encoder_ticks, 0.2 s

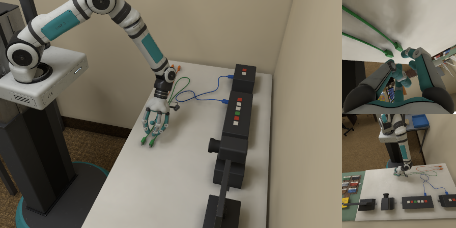R joints -30 52 100 142 -55 -28, 511 116 62, -2 -58 -81, -3 -81 59, 39, tips 0 28 100, 20 -6 146, 20 28 147, -12 16 147, -20 -6 146. Torso joints 757. Base. Camera 950 -763 1012, -28 70 -66, 93 37 0
1709,2645,3187,3669,1427,1725,39,0,28,100,20,-6,146,20,28,147,-12,16,147,-20,-6,146,757,0,0,2048

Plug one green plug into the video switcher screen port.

1712,2693,3158,3663,1440,1740,40,0,28,100,20,-5,146,20,28,146,-12,17,147,-20,-6,147,757,0,0,2048
